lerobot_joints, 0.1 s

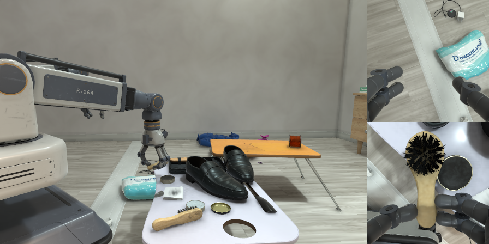R joints 0 81 21 0 -81 80, 487 -169 312, 0 -1 -100, 17 -99 1, 19, tips 0 -20 129, 12 15 130, -12 16 131. L joints 22 97 47 0 -72 90, 575 388 457, 39 17 -91, 38 -92 -1, 64, tips 0 41 145, 12 -40 147, -12 -40 146. Torso joints 114. Camera -79 -808 608, 75 65 -14, 66 -76 0
{"right_j1.pos": -0.3, "right_j2.pos": 81.3, "right_j3.pos": 21.4, "right_j4.pos": -0.4, "right_j5.pos": -81.3, "right_j6.pos": 80.5, "right_grip.pos": 15, "right_thumb_x.pos": 0.0, "right_thumb_y.pos": -20.0, "right_thumb_z.pos": 129.0, "right_index_x.pos": 11.5, "right_index_y.pos": 15.4, "right_index_z.pos": 130.3, "right_middle_x.pos": -11.5, "right_middle_y.pos": 16.0, "right_middle_z.pos": 130.8, "left_j1.pos": 22.4, "left_j2.pos": 96.8, "left_j3.pos": 47.5, "left_j4.pos": -0.3, "left_j5.pos": -71.7, "left_j6.pos": 89.9, "left_grip.pos": 50, "left_thumb_x.pos": 0.0, "left_thumb_y.pos": 40.8, "left_thumb_z.pos": 145.3, "left_index_x.pos": 11.5, "left_index_y.pos": -40.1, "left_index_z.pos": 146.6, "left_middle_x.pos": -11.5, "left_middle_y.pos": -39.5, "left_middle_z.pos": 146.4, "t1.pos": 114.0}

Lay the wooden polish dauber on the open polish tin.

{"right_j1.pos": 1.5, "right_j2.pos": 80.4, "right_j3.pos": 22.4, "right_j4.pos": -0.4, "right_j5.pos": -80.4, "right_j6.pos": 78.7, "right_grip.pos": 3, "right_thumb_x.pos": 0.0, "right_thumb_y.pos": -15.4, "right_thumb_z.pos": 127.3, "right_index_x.pos": 11.5, "right_index_y.pos": 11.9, "right_index_z.pos": 128.9, "right_middle_x.pos": -11.5, "right_middle_y.pos": 11.3, "right_middle_z.pos": 129.1, "left_j1.pos": 22.4, "left_j2.pos": 96.8, "left_j3.pos": 47.5, "left_j4.pos": -0.3, "left_j5.pos": -71.7, "left_j6.pos": 89.9, "left_grip.pos": 51, "left_thumb_x.pos": 0.0, "left_thumb_y.pos": 41.5, "left_thumb_z.pos": 145.3, "left_index_x.pos": 11.5, "left_index_y.pos": -40.6, "left_index_z.pos": 146.6, "left_middle_x.pos": -11.5, "left_middle_y.pos": -40.3, "left_middle_z.pos": 146.5, "t1.pos": 113.9}
